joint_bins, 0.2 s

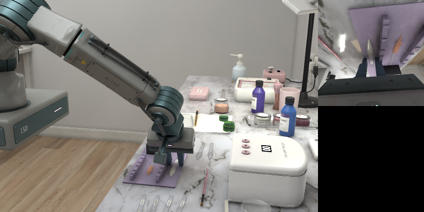R joints 48 68 48 87 -17 49 81, 607 -57 20, 0 55 -83, -100 -2 -1, 20. Torso joints 481. Base. Camera 783 -959 440, -23 93 -28, 97 23 -1

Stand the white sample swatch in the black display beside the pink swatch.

128 128 128 128 128 128 128 47 128 128 128 128
